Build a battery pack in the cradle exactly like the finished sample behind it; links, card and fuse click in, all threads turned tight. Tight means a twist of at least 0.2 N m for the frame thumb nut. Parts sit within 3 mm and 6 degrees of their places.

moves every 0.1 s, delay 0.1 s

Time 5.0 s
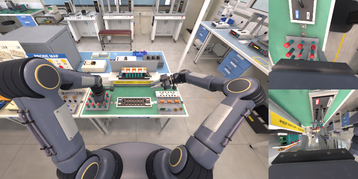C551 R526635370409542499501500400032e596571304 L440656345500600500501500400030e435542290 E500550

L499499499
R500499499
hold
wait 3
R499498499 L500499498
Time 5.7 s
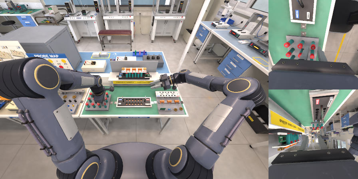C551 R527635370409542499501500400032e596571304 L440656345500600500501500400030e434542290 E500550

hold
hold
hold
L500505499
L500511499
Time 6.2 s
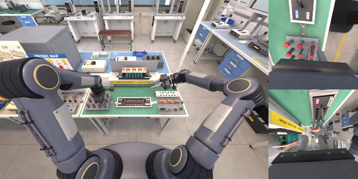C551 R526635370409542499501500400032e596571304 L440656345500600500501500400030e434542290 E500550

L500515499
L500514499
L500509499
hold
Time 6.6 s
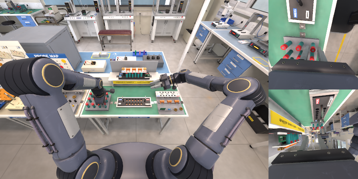C551 R526635370409542499501500400032e596571304 L440662345500600500501500400030e436544294 E500550

hold
L500499499500500500470
hold
hold
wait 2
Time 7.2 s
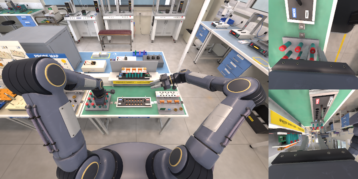C551 R526635370409542499501500400032e596571304 L440662345500600500501500400026e436544294 E500550

hold
hold
L499499499
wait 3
L500493499
L500484499
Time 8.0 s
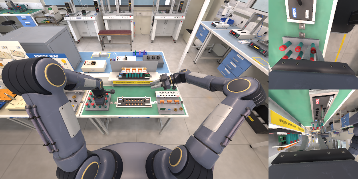C551 R526635370409542499501500400032e596571304 L440662345500600500501500400017e435543294 E500550

L500472499
L500462499
L504455501
L512454504
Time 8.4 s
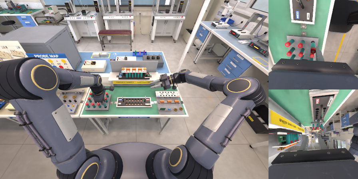C551 R526635370409542499501500400032e596571304 L440652345500600500501500400017e434540287 E500550

L527466511
L541482517
R500500499 L551493521
L552498521
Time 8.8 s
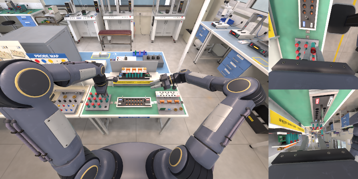C551 R526635370409542499501500400032e596571304 L453638351500600500501500400017e440539286 E500550

L553500521
L551501520
L544500517
L534500513
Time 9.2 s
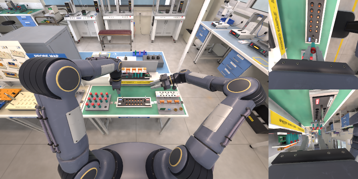C551 R526635370409542500501500400032e596571304 L471638358499600499501499400017e449542293 E500550

L518499507
L506499502
hold
hold
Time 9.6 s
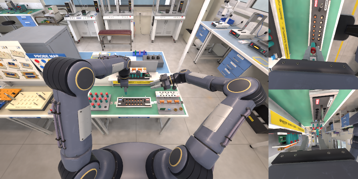C551 R526635370409542500501500400032e596571304 L481638362500600500501500400017e455545297 E500550

hold
hold
hold
L498499499
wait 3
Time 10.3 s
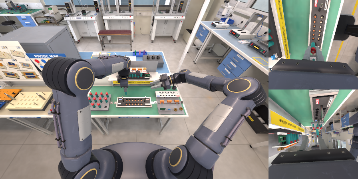C551 R526635370409542499501500400032e596571304 L481638362500600500501500400017e455545297 E500550

L500510499
L500522499
L500532499
L500535499
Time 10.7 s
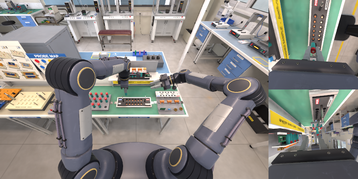C551 R526635370409542499501500400032e596571304 L481644363500600500501500400017e456547299 E500550

L499532498
L499527498
L499518499
L499512499
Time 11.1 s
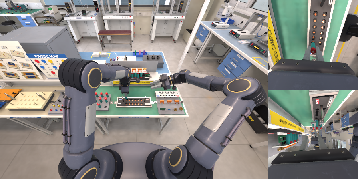C551 R526635370409542500501500400032e596571304 L481656362500600500500500400017e458550303 E500550

L499507499
L500505499
hold
hold
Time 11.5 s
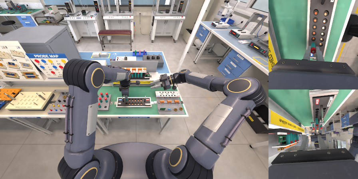C551 R526635370409542499501500400032e596571304 L481660362500600500500500400017e459552305 E500550

L499499499
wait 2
L499502499
L499504499500500500510
L499503499500500500508
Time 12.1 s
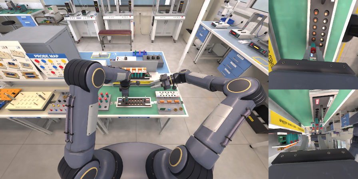C551 R526635370409542499501500400032e596571304 L481661362500600500501500400017e459552305 E500550

hold
hold
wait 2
L499489499
L497477499500500500505
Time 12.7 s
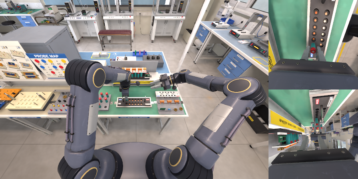C551 R526635370409542499501500400032e596571304 L481661362500600500501500400025e459552306 E500550

L488468498
L476469496
L463479495
L454492494
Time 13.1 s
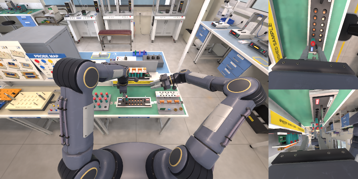C551 R526635370409542499501500400032e596571304 L476651362500600500501500400030e455547300 E500550

L449502493
R499499499 L450508493
L451513494
L452515494
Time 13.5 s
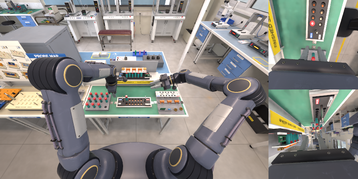C551 R526635370409542499501500400032e596571304 L455651359500600500501500400030e442545297 E500550

L459514495
L470510496
L484505497
hold
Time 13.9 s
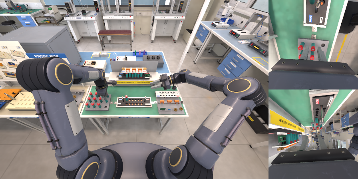C551 R526635370409542499501500400032e596571304 L441656358500600500501500400030e438546298 E500550

hold
hold
hold
hold
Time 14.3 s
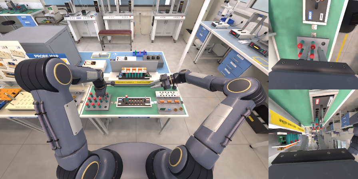C551 R526635370409542499501500400032e596571304 L440656357500600500501500400030e437546298 E500550

hold
L500499500
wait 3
L500506499
L500512499
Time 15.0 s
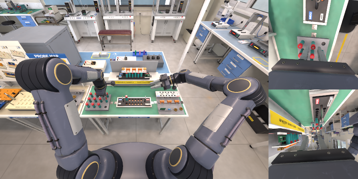C551 R526635370409542499501500400032e596571304 L440657358500600500501500400030e437546299 E500550

L500515499
L501514500
L501509499
L500503499
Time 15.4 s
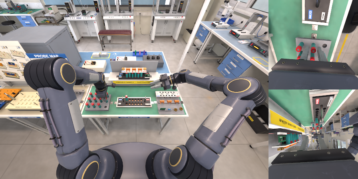C551 R526635370409542499501500400032e596571304 L440662358500600500501500400030e438548301 E500550

hold
L499499499500500499470
hold
hold
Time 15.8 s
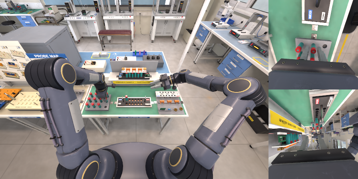C551 R526635370409542499501500400032e596571304 L440663358501600500501500400022e437549302 E500550

hold
hold
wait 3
L500492499
L500483499500500499500
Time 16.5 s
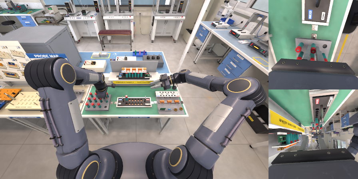C551 R526635370409542499501500400032e596571304 L440662358501600500501500400017e437548301 E500550

L502471499500500494500
L504463497500500489500
L507460495500500482500
R498499498 L512462492500500476500
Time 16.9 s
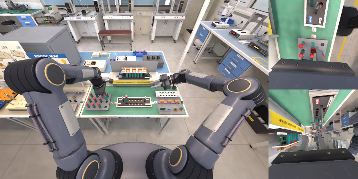C551 R526635370409542499501500400032e596571304 L442648357515599500501500400017e431544293 E500550

R489496493500500503500 L515471490500500472500
R478493486500500506500 L518478488500500469500
R467490479500500508500 L520482487500500468500
R459487474500500510500 L520482486500500467500
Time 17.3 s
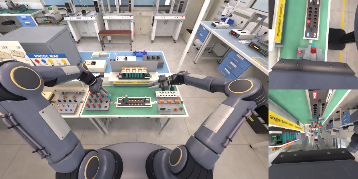C551 R519633365407536499501500400032e597570303 L449638353554584500500500400017e419544288 E500550

R456486471500500512500 L520481485500500467500
R455486470500500513500 L520480485500500466500
R455486471500500512500 L519481485500500467500
R455486471500500512500 L518481485500500467500
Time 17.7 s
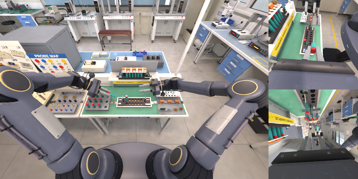C551 R500627354402520499501500400032e599572303 L457631347585552500500500400017e411548288 E500550

R455486470500500512500 L517480484500500467500
R457486471500500512500 L516479484500500468500
R464487475500500510500 L514481487500500472500
R472490481500500508500 L511485490500500478500
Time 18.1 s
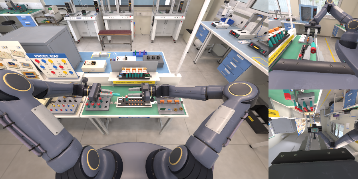C551 R483622343400504499501500400032e600581308 L464623342599511501501500400017e405555292 E500550

R485494489 L506492494500501487500
hold
R500499498
hold
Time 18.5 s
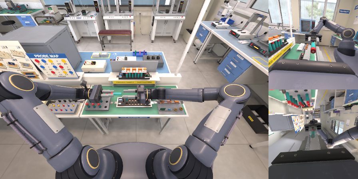C551 R479621340400501499501500400032e600584310 L465621341600500500500500400017e403558294 E500550

hold
hold
hold
R501500499 L500499498
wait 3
R496500499
R492500499
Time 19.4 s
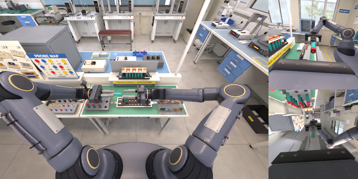C551 R480621340400501499501500400032e600584310 L465621340600500500500500400017e403557294 E500550

R487500499500500501500
R484500499
R485500499
R489500499
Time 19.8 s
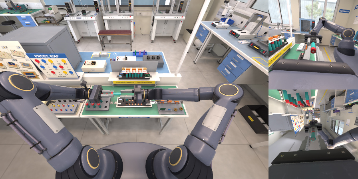C551 R474621340400500499501500400032e598588313 L465621340600500500500500400017e403557294 E500550

hold
R499499499
hold
R500499499500500500468
hold
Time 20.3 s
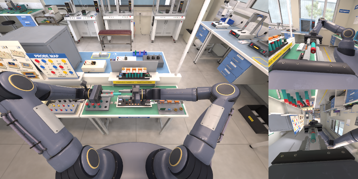C551 R472621340400500499501500400032e597589315 L465621340600500500500500400017e403557294 E500550

hold
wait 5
L501499499500500500513
hold
hold
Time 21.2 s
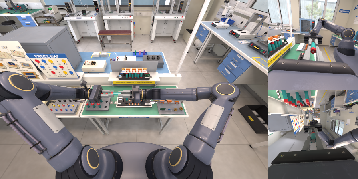C551 R472621340400500499501499400017e597589315 L465621340600500500500500400017e403557294 E500550

hold
hold
L500500499
hold
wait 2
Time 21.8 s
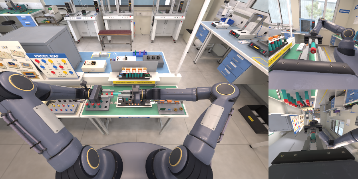C551 R472621340400500499501500400017e597589315 L465621340600500500500500400030e403558294 E500550

R507500501501500497500 L489500499500500501500
R513502504501500492500 L478503500500500504500
R513506508500500483500 L473508501500499513500
R508509511500500475500 L475514501500500522500
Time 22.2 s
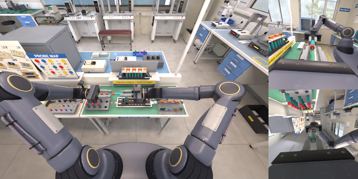C551 R475623342401512499501500400017e595579311 L458623341600508501501500400030e402556292 E500550

R506510513500500471500 L479517502500500528500
R507509516500500470500 L479520503500500531500
R507509516500500470500 L480519503500500532500
R508509516500500470500 L480519503500500532500
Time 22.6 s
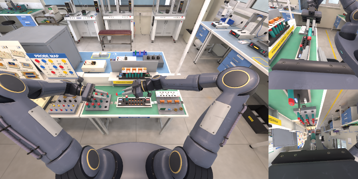C551 R478627349413550499501500400017e577556304 L449630342588547500500500400030e408549286 E500550

R508509515500500470500 L479519503500500532500
R509508515501501470500 L478519503501500532500
R509507515501501470500 L478517503501500531500
R510507515500501470500 L480517502500500531500
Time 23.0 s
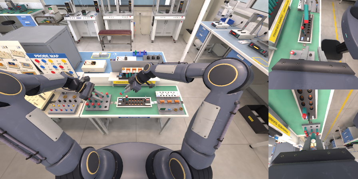C551 R482631355442581500501500400017e558547300 L440638344559581500501500400030e415544281 E500550

R510508514500500470500 L481518502500500531500
R509509512500500470500 L482519502500500531500
R508511509500500472500 L483523501500500529500
R508513507500500475500 L485527501500500525500
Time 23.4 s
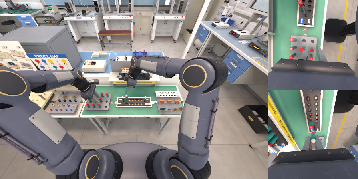C551 R485633361475597500500500400017e545547301 L433645345525597500501500400030e420541281 E500550

R506514504500500481500 L489527500500500519500
R504512501500500487500 L494523499500500514500
R503507499500500493500 L498513498500500507500
hold
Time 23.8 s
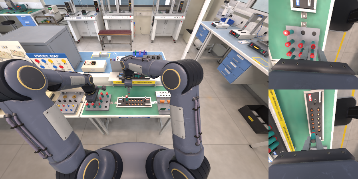C551 R487638363499600500500500400017e532550303 L429656345501600500501500400030e427542288 E500550

L500500499
R500500498
hold
hold
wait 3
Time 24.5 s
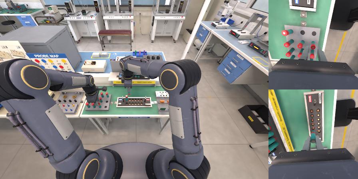C551 R487639362500600500500500400017e530551303 L429656345501600500501500400030e428543289 E500550

R502499499 L502499499
Re498500499
hold
hold
hold
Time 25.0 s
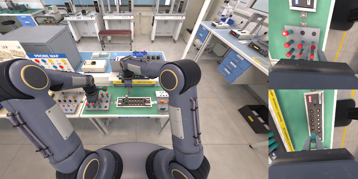C551 R487638362500600500500500400017e530551303 L429656345501600500501500400030e428542289 E500550

R501509499 L501505499500500501500
R502521499 L501512499
R502532499 L501516498
R502535499 L501514499
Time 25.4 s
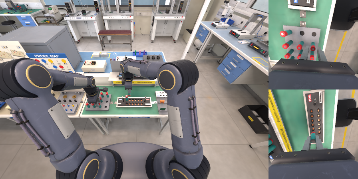C551 R488644362500600500500500400017e529552304 L429659345500600500501500400030e428543291 E500550

R501532499 L501508499
R500524499500499501500
R500517499
R501512499500500500500
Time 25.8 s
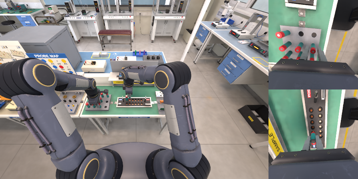C551 R488657362500600500501500400017e527557309 L430663345500600500501500400030e429545293 E500550

R501508499
R501504499
R501502499
hold
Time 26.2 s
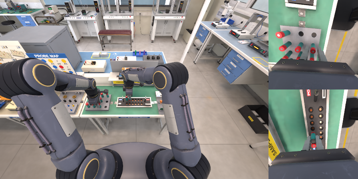C551 R488660362500600500501500400017e527558309 L430662345500600500501500400030e429545293 E500550

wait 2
R500501499 L500499499500500500470
R500503499500500500510
R500503499500500500508
hold
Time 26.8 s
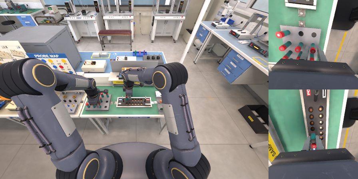C551 R488661362500600500501500400017e526558310 L429662345500600500501500400024e429545293 E500550

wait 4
R501499499
hold
hold
R502486499 L501493499
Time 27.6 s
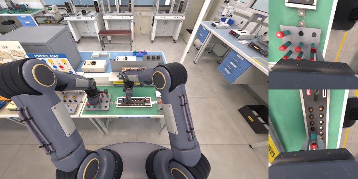C551 R488661362500600500501500400025e526558310 L429662345500600500501500400017e429545293 E500550

R504473499500500502507 L501485499
R511465501500500507500 L501472499
R520468502500500514500 L502463499
R532475505500500522500 L506454501
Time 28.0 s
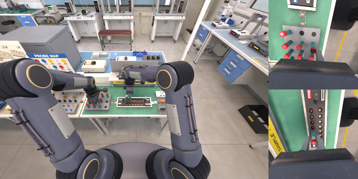C551 R489653363497600500501500400029e531554307 L430657345500600500501500400017e428543289 E500550

R539483505500500529500 L512452502
R544488506500500531500e573502496 L527464506
R545487507500500532500 L542479510e510499504
R545487507500500532500 L552492513
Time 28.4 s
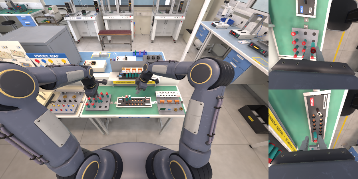C551 R505644366457590500501500400032e565552305 L437639347500600500501500400017e430539282 E500550

R544486507500500531500 L554498514
R545486506500500531500 L555500513
R545485506500500531500 L556500513
R538488505500500527500 L555500514
